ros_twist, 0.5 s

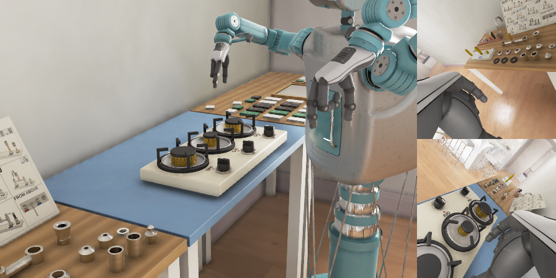R 363 -360 231, 2 2 -100, 63 77 3, 47, tips 16 4 124, 15 89 126, 7 43 74. L 389 489 343, 0 0 -100, -97 -24 0, 48, tips 15 -3 124, 15 -90 126, 6 -43 74. Base. Camera 858 1334 628, -24 -91 -33, -96 26 -2

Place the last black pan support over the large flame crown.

right_twist: {linear: {x: -0.004, y: -0.005, z: 0.002}, angular: {x: 0.00, y: 0.02, z: 0.01}}
right_gripper: {position: 0.047}
right_thumb: {thumb_x: 0.000, thumb_y: 0.000, thumb_z: 0.000}
right_index: {index_x: 0.000, index_y: 0.000, index_z: 0.000}
right_middle: {middle_x: 0.000, middle_y: 0.000, middle_z: 0.000}
left_twist: {linear: {x: 0.000, y: 0.000, z: 0.000}, angular: {x: 0.00, y: 0.00, z: 0.00}}
left_gripper: {position: 0.049}
left_thumb: {thumb_x: 0.000, thumb_y: 0.000, thumb_z: 0.000}
left_index: {index_x: 0.000, index_y: 0.000, index_z: 0.000}
left_middle: {middle_x: 0.000, middle_y: 0.000, middle_z: 0.000}
cmd_vel: {linear: {x: 0.000, y: 0.000}, angular: {z: 0.000}}
